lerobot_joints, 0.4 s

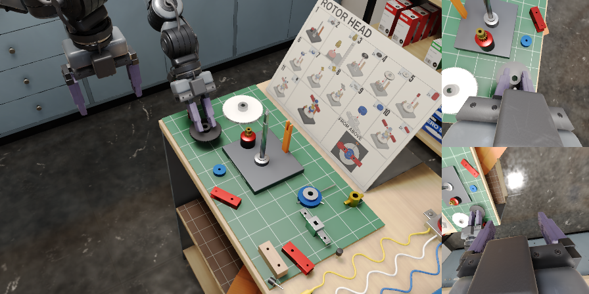R joints 8 -5 -40 91 8 -101 33, 391 29 1127, 0 0 -100, 0 -100 0, 94. L joints -23 -3 4 78 -2 -17 -4, 344 243 908, 62 0 -79, 0 -100 0, 25. Torso joints 786. Base. Camera 979 -54 1619, -58 31 -75, 48 88 0
{"right_j1.pos": 8.0, "right_j2.pos": -5.0, "right_j3.pos": -40.2, "right_j4.pos": 91.3, "right_j5.pos": 7.9, "right_j6.pos": -100.7, "right_j7.pos": 32.7, "right_grip.pos": 100, "left_j1.pos": -22.7, "left_j2.pos": -3.4, "left_j3.pos": 3.9, "left_j4.pos": 78.0, "left_j5.pos": -1.9, "left_j6.pos": -17.1, "left_j7.pos": -4.1, "left_grip.pos": 26, "t1.pos": 786.0, "forward.pos": 0.0, "left.pos": 0.0, "turn_left.pos": 0.0}

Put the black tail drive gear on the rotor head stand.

{"right_j1.pos": 8.1, "right_j2.pos": -4.9, "right_j3.pos": -40.2, "right_j4.pos": 91.3, "right_j5.pos": 7.9, "right_j6.pos": -100.7, "right_j7.pos": 32.7, "right_grip.pos": 100, "left_j1.pos": -23.2, "left_j2.pos": -1.6, "left_j3.pos": 5.7, "left_j4.pos": 92.4, "left_j5.pos": -5.0, "left_j6.pos": -31.0, "left_j7.pos": -1.3, "left_grip.pos": 0, "t1.pos": 786.0, "forward.pos": 0.0, "left.pos": 0.0, "turn_left.pos": 0.0}
